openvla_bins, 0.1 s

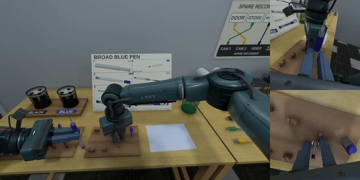R -68 194 489, -1 84 54, 86 -27 43, 22. L -194 143 395, 94 0 34, 29 51 -81, 11. Base. Camera 439, 0 -84 -54

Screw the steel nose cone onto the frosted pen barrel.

128 128 128 128 128 128 0 128 128 128 128 128 128 0 128 128 128
